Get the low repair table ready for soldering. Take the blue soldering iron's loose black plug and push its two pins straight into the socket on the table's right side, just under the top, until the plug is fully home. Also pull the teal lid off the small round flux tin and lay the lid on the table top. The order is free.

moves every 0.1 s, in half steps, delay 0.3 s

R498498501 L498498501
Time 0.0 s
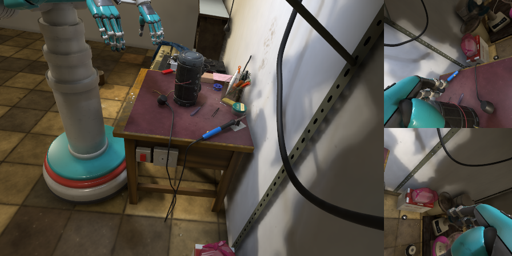C540 R464546370500600500569500427063t510492581i514569582m503570583r492570580l481569568e405534373 L476561424500600500431500573063t510508581i514431582m503430583r492430580l481431568e437515482

hold
Lr500507501l500501501
R497500499 L497500499i501500500m501500500r500528496l501516505
Li502500500r501541478l504536497
Lm501500500r502533465l505540478
Lr501514472l503524470
Lr500502487l501506476
Lr500500497l500500491
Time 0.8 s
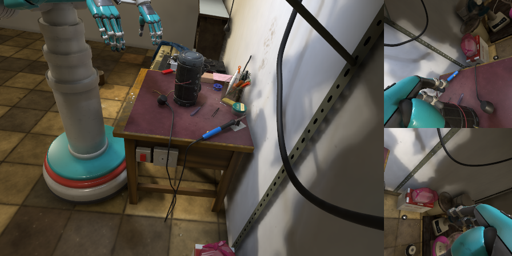C540 R464546369500600500569500427063t510492581i514569582m503570583r492570580l481569568e404534373 L476561424500600500431500573063t510508581i515431582m504430583r492467567l484460570e437515482

Lr500500498
R496502498502500496500 L500498500497496499500l500500499
R494508494505500492500 L502498499494490499500t500499500i500501500m500501500
R491516489511502488500 L503500501490480499500r500500499
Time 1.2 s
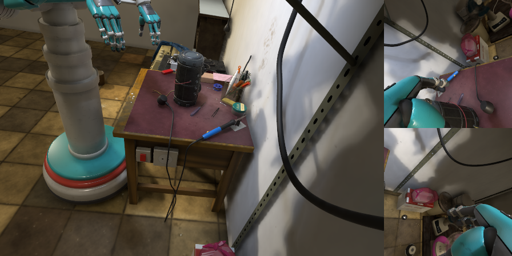C540 R464546369500600500569500427063t510492581i514569582m503570583r492570580l481569568e404534373 L476561424500600500431500573063t510508581i516431582m504430583r493474547l486474541e437515482

R488522484515502483500 L504500500486472500500t500499500m500502500r500500499l500500499
R485526481518502479500 L506500498485468498500r500500499
R487526480518502479500 L507500500485466498500t500499501i500501501e470508479
R487526480518502479500 L507500500483466499500e478504483
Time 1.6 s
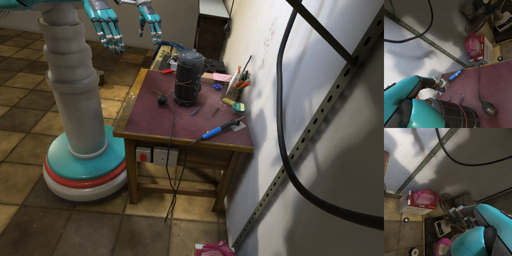C540 R463549368506600506568500427063t510492581i514569582m503570583r492570580l481569568e398535373 L477561424500600495424504565063t510507581i516432582m504431583r493474545l486474540e432516480

R486528483518502479500 L509500499483466499500t500498501i500502501m500501500e476504482
R486528483518502479500 L508500497483466499500e476506477
R486528483517502478500 L506500498483466499500m500501500e475508476
R488528481517502478500 L506498498483466499500t500496501m500502500e474508474
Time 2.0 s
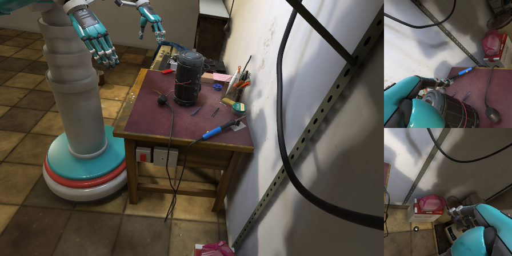C540 R461554364521596519567500426063t510492581i514569582m503570583r492570580l481569568e388534372 L479561423504598483411511544063t510506582i516432583m504432583r493474544l485475540e426517476

R488528481518502479500 L507500500483466499500t500483502i499506501m500509500r500500498l501500499e474508471
R488526481519500478500 L507500500483466499500t500499500i500501500m500501500r500500499l501500500e475506468
R488528484519500478500 L507500500483468499500t500488500i500505501m500507500r500500499l500500499e477506467
R489528483518502479500 L506500498483468499500t500507498i500499499m500498500r500500501l500500501e478506466
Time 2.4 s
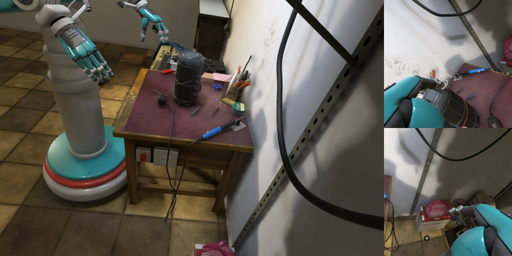C540 R459560360536588530566499425063t510492581i514569582m503570583r492570580l481569568e381533371 L480561422510596472403515518058t510502583i516434583m504434583r493474544l486475540e420518470

R489528483518502479500 L506502498485466498500t500499500i500502500m500503500r500499500l500499500e482508464
R491520487512502485500 L506500498487474499500t500508499i500498499m500496500e495506484
R494508494505502492500 Lt500505499e518504517
Le535502540
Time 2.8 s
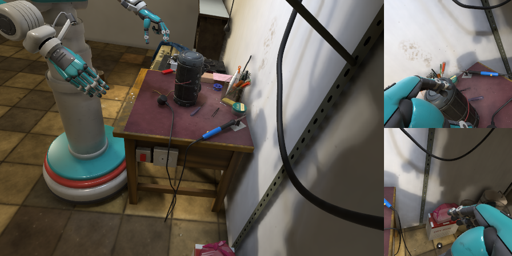C540 R457566357549576542565499424063t510492581i514569582m503570583r492570580l481569568e377530367 L482561422518591464402517492048t510496583i515438584m504439583r493474543l486474539e416520463

Lr500501501l500501500e545500547
Le551498546
Le557498544
Le564498540
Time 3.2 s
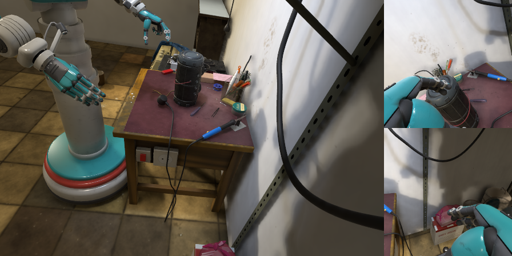C540 R456568355554572544565498424063t510492581i514569582m503570583r492570580l481569568e376530367 L483561421522590462403517483055t510502582i516436583m504436583r493473543l486474539e421520469

Lt500499500m500501500e568496535
R498506497506500494500 L501500502496490500500i500501500e544500517
R495518492513500487500 L503500501490478499500t500499500i500500499
R491524487516500480500 L506500498485470498500t500495501i500501500m500502500r500500499
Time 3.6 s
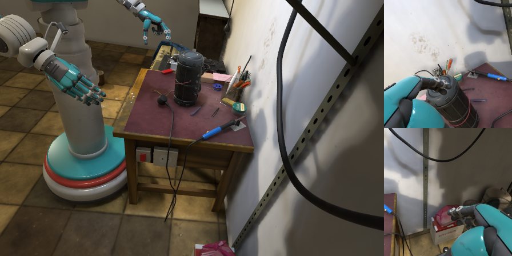C540 R456568355554572544565498424063t510492581i514569582m503570583r492570580l481569568e376530367 L483561421522590462403517483056t510502582i516436583m504436583r493474544l486475539e434519478

R490526485516502480500 L506500498483470499500t500499500m500501500e478518474
R487528480515504483500 L506500498484470501500t500498500i500502500e492516479
R484530479517504482500 L506502498486468500500t500492500i500505500m500504500e501516480
R484530482518502479500 L506502498485466498500t500498500i500501500m500502500e503518479
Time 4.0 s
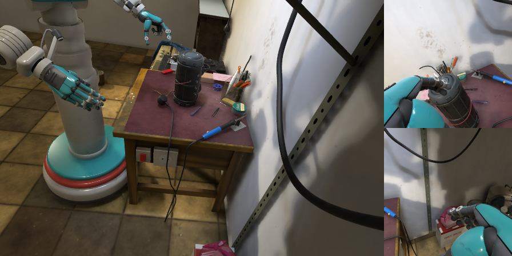C540 R456572354561562550565499424063t510492581i514569582m503570583r492570580l481569568e378524356 L484561421529586459407515466052t510499583i515437583m504438583r493474544l486475539e432522475

R487528487518500479500 L506500498483466499500t500502500e503518479
R490526488516500480500 L506500498483470499500i500499500e506516480
R492520491514500484500 L504500500487476499500e506514484
R494514494510500489500 L503500501493482500500
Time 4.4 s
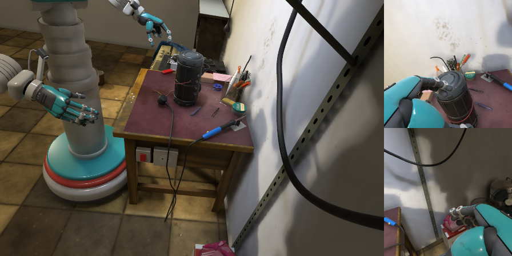C540 R453577349569548554562499422063t510492581i514569582m503570583r492570580l481569568e386521350 L486561420538582457416511447044t510494583i515440583m504440583r493474543l486475539e432524472

L501500502496492500500
hold
hold
hold
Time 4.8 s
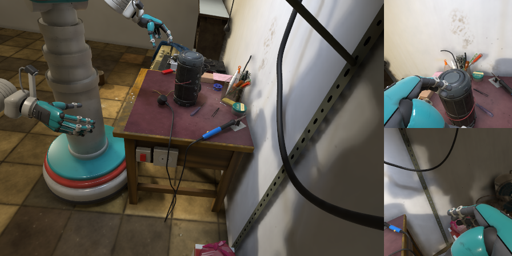C540 R452581347573534559562500422063t510492581i514569582m503570583r492570580l481569568e394526354 L487561420546578458427506431049t510498582i515439583m504440583r493474543l486475539e433527468

hold
R499498503
R499496503 L499498503
hold
hold
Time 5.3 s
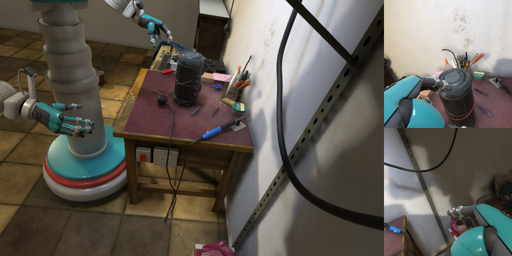C540 R452582347574534559562500422063t510492581i514569582m503570583r492570580l481569568e394526354 L487562420546578457428505431049t510499582i515439583m504440583r493474543l486475539e433527468

hold
R498500501 L501502502e510504501
R499510503e498512504 L501510502e517510504
R499522503e496528505 L499522503e513522501
R499536503e493540504 L498536501e506534498
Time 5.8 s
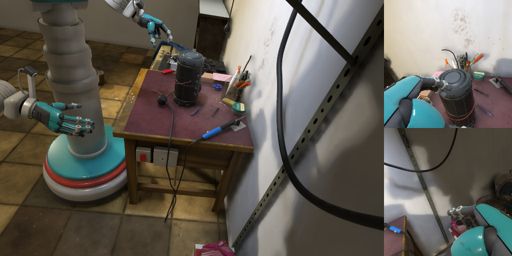C540 R452581347574534559562500422063t510492581i514569582m503570583r492570580l481569568e394526354 L487561420546578457428505431049t510499582i515439583m504440583r493474543l486475539e433527468

R498546501e499550506 L498546501e502542496
R498556501e509556511 L498554501500500500500e501544494
R499552503e510554508 L499552503e502544496
R499544503e500546500 L499546503e502542496
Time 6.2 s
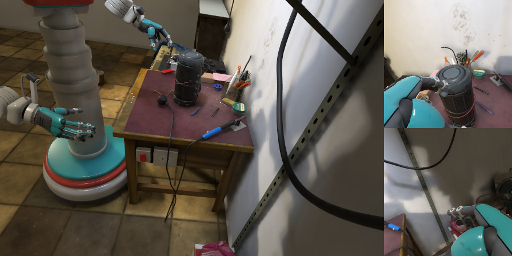C540 R452586347574534559562500422063t510492581i514569582m503570583r492570580l481569568e393531355 L487566420546578457428505431049t510499582i515439583m504440583r493474543l486475539e435531469

R498540501501500502500e495544496 L498542501e502540496
R498540501e496544498 L498540501e502540496
R500538500500500500500e495542496 L500538500e503540498
R501540502e498544497 L501540502e503540498
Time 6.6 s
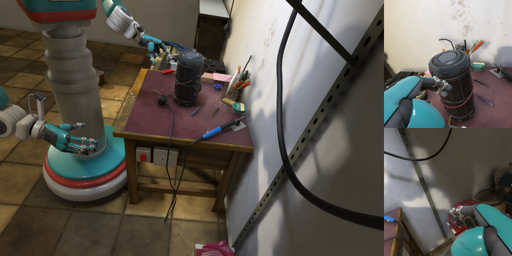C540 R452598348574534559562500422063t510492581i514569582m503570583r492570580l481569568e394545356 L487578420546578457428505431049t510499582i515439583m504440583r493474543l486475539e435542469

R499540503e495544496 L499540503e502540496
R498538501e493542497 L498540501e501540497
R500538500e496542498 L498540501e502540496
R500540500e499544498 L500540500e502540496
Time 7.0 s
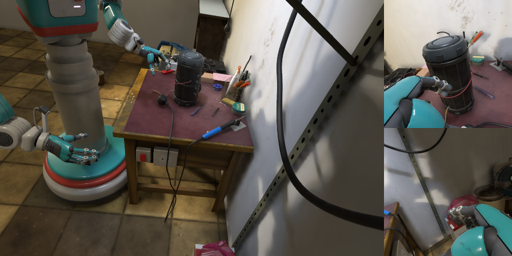C540 R452606347574534559562501422063t510492581i514569582m503570583r492570580l481569568e393551356 L487586420546578457428505431049t510499582i515439583m504440583r493474543l486475539e435548469

R500536500e492542495 L501538502e503540498
R500526500e480536491 L501528502e503538501
R501512502499500498500e484524494 L498514501e503524501
L498504501
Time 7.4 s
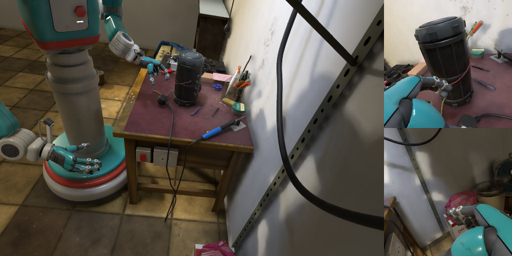C540 R452616347573534559562501422063t510492581i514569582m503570583r492570580l481569568e391563355 L487596420546578457428505431049t510499582i515439583m504440583r493474543l486475539e436558468

hold
R498500501
hold
hold
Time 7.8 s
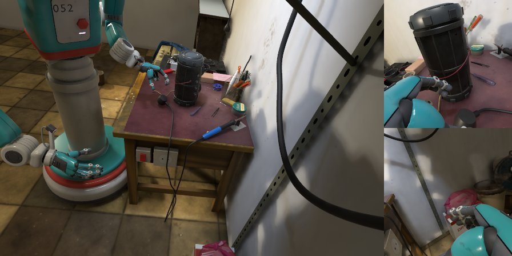C540 R452619347574534559562500422063t510492581i514569582m503570583r492570580l481569568e388566354 L487599420546578457428505431049t510499582i515439583m504440583r493474543l486475539e436561469

L503510501
L506522501502500499500
L507534500503502498500
L509540499503502498500
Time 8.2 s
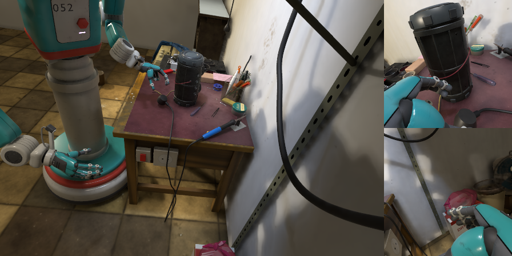C540 R452619347574534559562500422063t510492581i514569582m503570583r492570580l481569568e389566354 L487599420546578457428505431049t510499582i515439583m504440583r493474543l486475539e436561469

L509538499
L507532500
L504524500
L502518499
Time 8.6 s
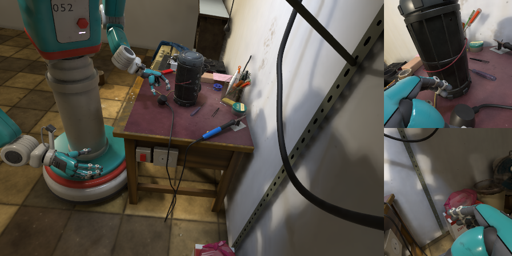C540 R452619347574534559562500422063t510492581i514569582m503570583r492570580l481569568e389566354 L489606420547578458427507432049t510499582i515439583m504440583r493474543l486475539e438563466

L502512499
L503508501
L501504502
hold
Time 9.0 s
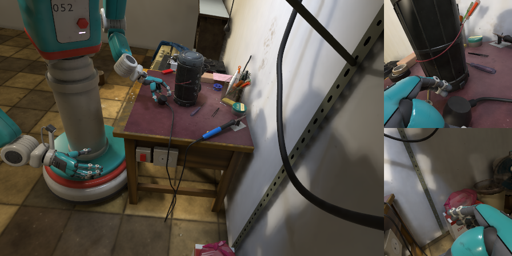C540 R452619347574534559562500422063t510492581i514569582m503570583r492570580l481569568e389566354 L490611420547578458427507432049t510499582i515439583m504440583r493474543l486475539e439565464

hold
Lt500490500i500512500m500512500
hold
Lt500491500i500511500m500512500
Lt500492500i500506500
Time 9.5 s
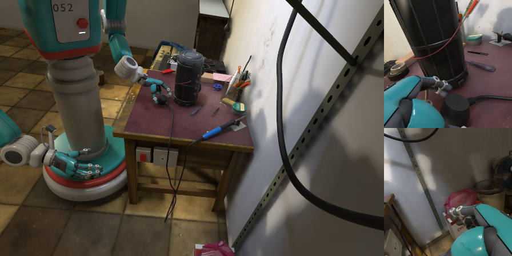C540 R452619347574534559562500422063t510492581i514569582m503570583r492570580l481569568e389566354 L491612420547578458427507432048t510498583i515440583m504440583r493474543l486475539e439565464

Lt500495499i500503499m500503499
Lt501482496i499508498m500508497r500499499l501499499
Lt503471490i498514496m500513494r500500498l501500498
Lt503469489i498515496m500514494r500500498l501500498
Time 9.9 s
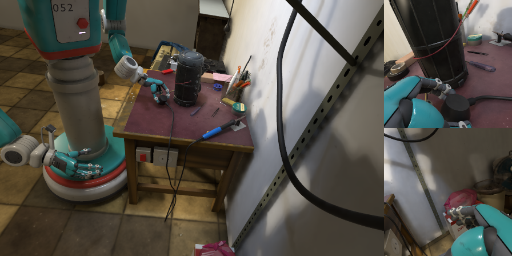C540 R452619347574534559562500422063t510492581i514569582m503570583r492570580l481569568e389566354 L491612420547578458427507432030t510491583i516451583m504451584r493474543l486475539e439565464

L500498500t503468487i498518494m499518492r500500498
L500494500m499518493r500500498l500500498
L500488500
L499480498r500500498
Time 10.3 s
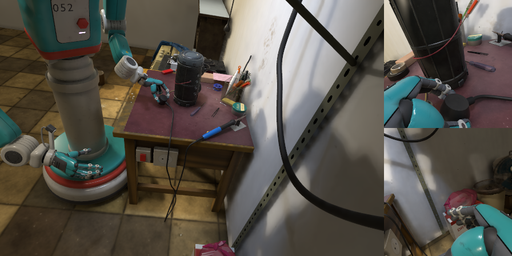C540 R452619347574534559562500422063t510492581i514569582m503570583r492570580l481569568e389566354 L491612419547578458427507432028t511489582i515452583m504452583r493474541l486474537e439565464

L500474493
L501470487t501471490i500516496m501515494r500500498l500499499
L503472486t500474491i500515496m501514495r500499499e507504496
L502478489t499476493i500513497m500513496r500499499
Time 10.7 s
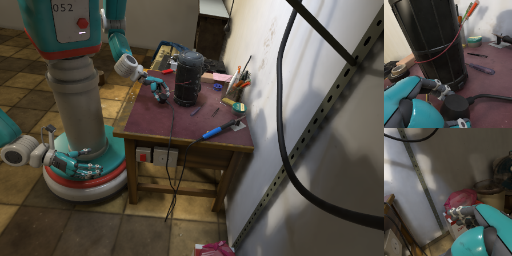C540 R452619347574534559562500422063t510492581i514569582m503570583r492570580l481569568e389566354 L491609419547578458427507432027t511489582i514452583m503453583r493474539l486474535e438565464

L501486494t500479494i500511497m500511496l500499499
Lt501482496i500509498m500510497r500499499
Lt502485497i500507498m500509497
Lt503478494i499510497m499512495
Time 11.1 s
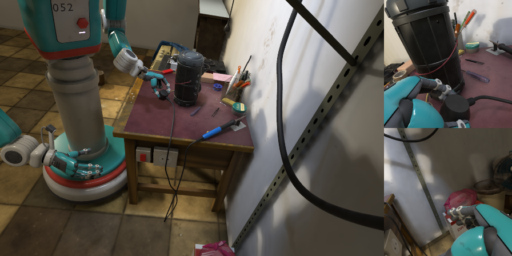C540 R452619347574534559562500422063t510492581i514569582m503570583r492570580l481569568e389566354 L491604416547578458427507432028t508490582i515453583m504452583r494473538l486473534e439565464

Lt505471490i498513496m499515494r500499500
L500498493503504501500t505467488i497515496m499517493
L501496480509508504500t505467487e521514489
L505496463514512507500t505467487i498516495e536522479
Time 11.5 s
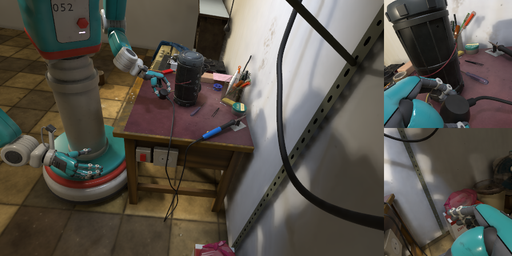C540 R452619347574534559562500422063t510492581i514569582m503570583r492570580l481569568e389566354 L491603416547578458427507432028t508491582i517453582m505452583r494472537l486473534e439565464

L508494450522518512500t505468488e540528462
L509492440526522514500t505469489i499515495m498516493e536530449
L508492435526522514500t504472491i498514496m498515494e546528442
L510492434526522514500t503476493i498511497m499513495e553524438
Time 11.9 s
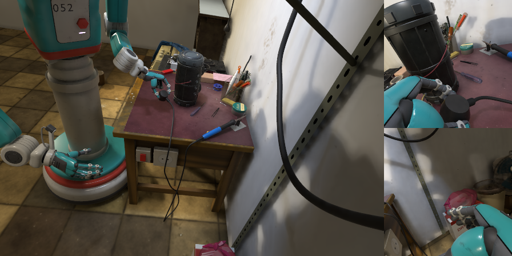C540 R452619347574534559562500422063t510492581i514569582m503570583r492570580l481569568e389566354 L492603412543582461424509436027t509490582i515453583m505453583r494471537l486473534e442567462

L511492436526522514500t502480496i499509498m500510497e551518434
L510492437524522515500t501479495e552512433
L510492437526522514500t501477494i499510497m500511496e550506430
L510492437526522514500t501476493
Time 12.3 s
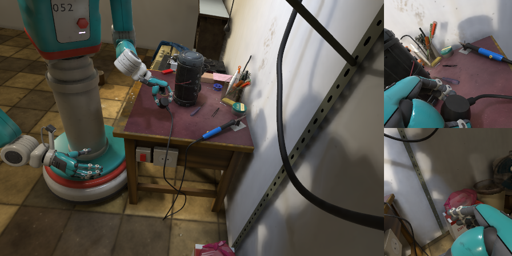C540 R452619347574534559562500422063t510492581i514569582m503570583r492570580l481569568e389566354 L494602397526593474412512453028t511491582i515453583m504453583r494471537l486473534e454574447

L508492435526522514500t502471490i499513496m499514494
L510492437526522514500t503467488i499515495m499516493
L511494439526522514500t503467487i498516495
L508500442526522514500
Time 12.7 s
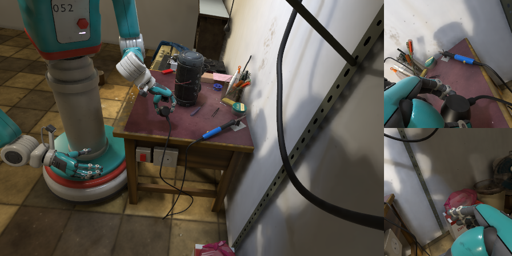C540 R452619347574534559562500422063t510492581i514569582m503570583r492570580l481569568e388566354 L496601383513599490405509470028t511491582i515453583m504453583r494471537l486473534e463574431

L508506445526522514500t503468488
L506514454526522514500t502469489i499515495m500515493
L505524463524522515500t502471490i499515496m500515494e524464444
L504536476524522515500t501474492i499513497m501513495e526464455
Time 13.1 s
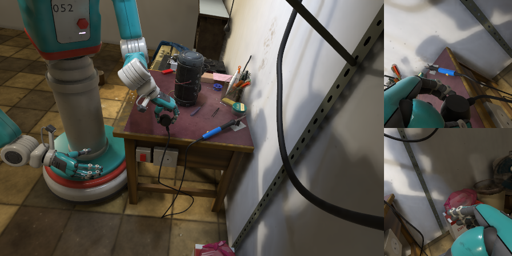C540 R452619347574534559562500422063t510492581i514569582m503570583r492570580l481569568e388566354 L497600372503600506401504485027t511490582i515453583m503453583r494471537l486473534e466571420

L504548491522520512500t500478494i499511497m501511496e517470460
L500548500518516510500e507476467
L500536504514510507500t501479495i499510497m499511496e502478470
L500522504508506505500t501478495
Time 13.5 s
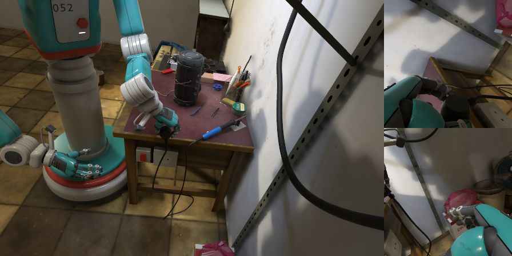C540 R452619347574534559562500422063t510492581i514569582m503570583r492570580l481569568e389566354 L498607364495596527400493503028t511491582i515453583m504453583r494471537l486473534e471563406

Lt502473492i499511497m499512495
Lt503469490i499513496m500514494
Lt503467487i499515495m500515493
Lt503466487m500516493
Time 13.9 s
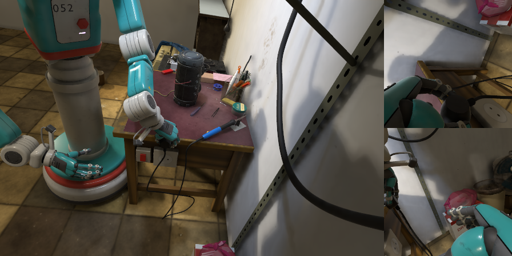C540 R452619347574534559562500422063t510492581i514569582m503570583r492570580l481569568e388566354 L498614364492593536401488509028t510491582i515453583m503453583r494471537l486473534e471560403

hold
Lt503468488
L499496506t504470490i497513496m499515494
Lt504473492i498512497m499513495
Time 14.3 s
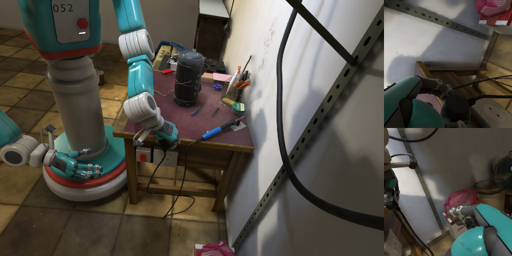C540 R452619347574534559562500422063t510492581i514569582m503570583r492570580l481569568e388566354 L498614364492593536401488509027t509491582i517454583m504453583r494471537l486473534e471561403

Lt503474493i498511497m500512495
Lt502475493
Lt501476494
Li499511497m500511496
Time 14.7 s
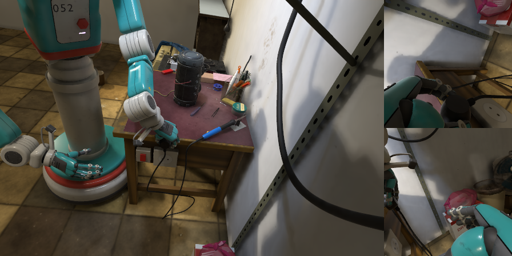C540 R452619347574534559562500422063t510492581i514569582m503570583r492570580l481569568e388566354 L498614364492593536401488509028t511491582i516453583m503453583r494471537l486473534e471561403

R499502503 L498502504501500502500t501474492m499512495e500502496
R499516503e501520502 L498516504t502472491i499512497e495520496
R499534503e501538502 L498534504t502471490i499513496m499513494e492540495
R499548503501500502500e507548503 L499548503t503468488i498515495m500515493e491550494
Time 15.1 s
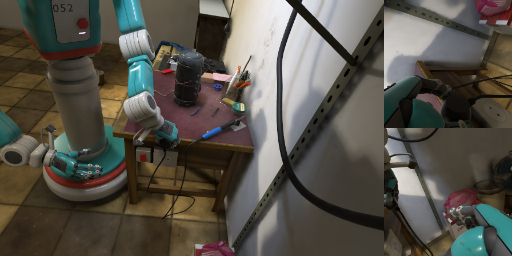C540 R452619347574534559562500422063t510492581i514569582m503570583r492570580l481569568e388566354 L498614364492593536401488509028t510491582i516453583m504453583r494471537l486473534e471561403

R499552503e509552504 L499552503t503467488e491550494
R499550503e508548502 L499548503e494548494
R499542503e501544497 L499540503t502468488e496550498
R500538500e498544497 L499536503t502470489m500514494e494552499
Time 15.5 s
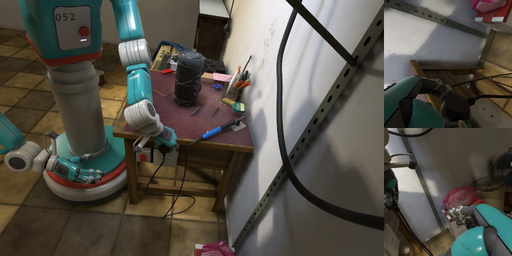C540 R452628347573534559562501422063t510492581i514569582m503570583r492570580l481569568e389575355 L498623364492593536401488509027t510490582i515453583m503453583r494471537l486473534e469571403

R500530500497500499500e491540494 L501530502t502472491i499514496e493552500
R502516499e486530493 L501516502e491544501
Re492512495 Lt501473492i500513496m500513495e494520499
Lt501474492
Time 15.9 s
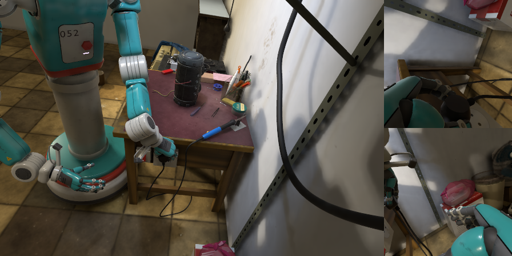C540 R452637347573534559562501422063t510492581i514569582m503570583r492570580l481569568e388585354 L498632364492593536401488509027t510490582i515453583m503453583r494471537l486473534e468583403

Li499512496m500512495
Lt502475493i498511497
hold
Lt502474492
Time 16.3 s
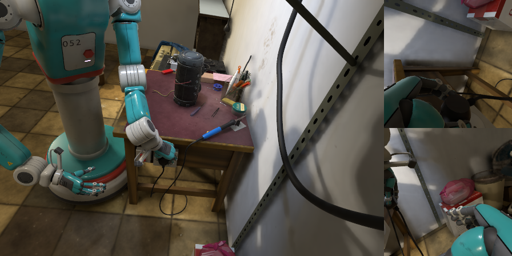C540 R452638347574534558562500422063t510492581i514569582m503570583r492570580l481569568e386586354 L498633364492593536401488509027t510491582i517454583m504453583r494471537l486473534e467586404

R499498503 Lt502473492i499512497
Lm499513495
Lt503472491i498513496m499514495
hold
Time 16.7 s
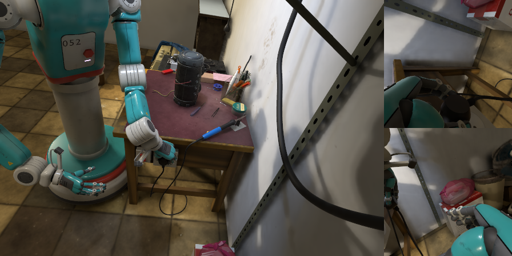C540 R452638347574534559562500422063t510492581i514569582m503570583r492570580l481569568e386586354 L498633364492593536401488509028t510491582i516453583m504453583r494471537l486473534e467585403

hold
hold
hold
hold
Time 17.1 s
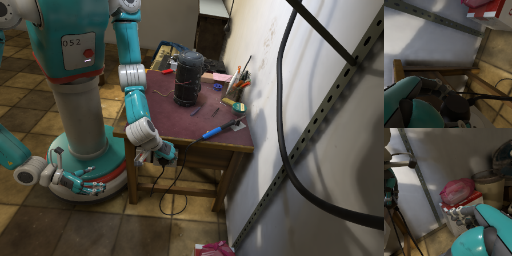C540 R452638347574534558562500422063t510492581i514569582m503570583r492570580l481569568e386586354 L498633364492593536401488509028t510490582i515453583m503453583r494471537l486473534e467585403

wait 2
L500506504500502500500t502468488i499515495m500515493
L502516506501504502500t503466486i499517494m500517492
L502528511500504504500e513496499
L503536512500506504500t503465486e519492497
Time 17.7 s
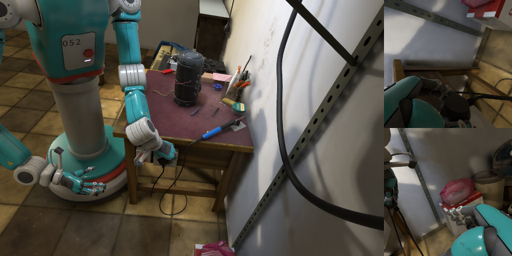C540 R452638347574534558562500422063t510492581i514569582m503570583r492570580l481569568e386586354 L498634364492593537401488510027t510490582i515453583m503453583r494471537l486473534e467585403

L503538512500506504500e518488491
L503538512500506504500e512486485
L501528513502504503500e507488486
L500516512e504490488
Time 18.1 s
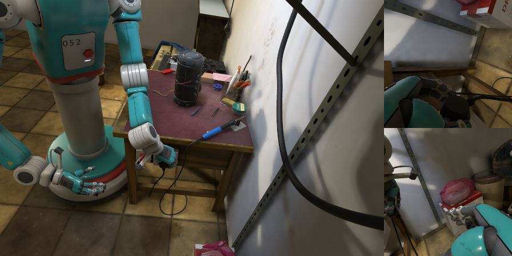C540 R452638347574534558562500422063t510492581i514569582m503570583r492570580l481569568e386586354 L499641366491592538402485514027t510491582i516453583m501454582r494471537l486473534e470584403

L500508507e504492491
L499504506e505494492
L499500506
hold
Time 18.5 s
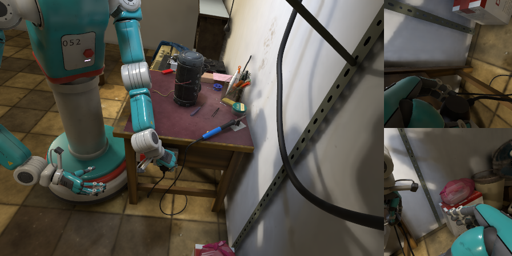C540 R452638347574534559562500422063t510492581i514569582m503570583r492570580l481569568e386586354 L499646368490591539403483515027t510491582i516453583m501454582r494471537l486473534e471583401

hold
hold
L500496504501500502500
L499496506502502503500t502465485i498517494
L500496507500504504500
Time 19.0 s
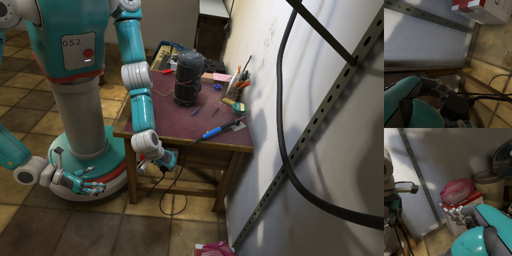C540 R452638347574534558562500422063t510492581i514569582m503570583r492570580l481569568e386586354 L499647368490592539403483515027t510491582i516453583m501454582r494471537l486473534e471583401

L498498508502502503500
L498498508t503466486
L498498508
L499498510502500499500e509498504
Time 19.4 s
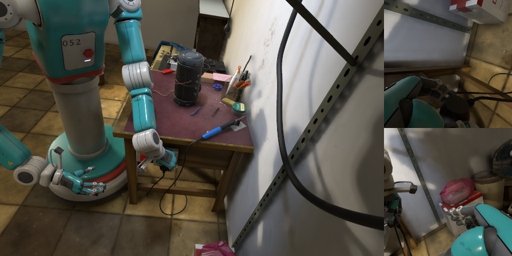C540 R452638347574534558562500422063t510492581i514569582m503570583r492570580l481569568e386586354 L499647369489591540403481516027t509490582i516453583m501453582r494471537l486473534e472583402

L499498510
L502496511
L499496510501500502500
L500496512
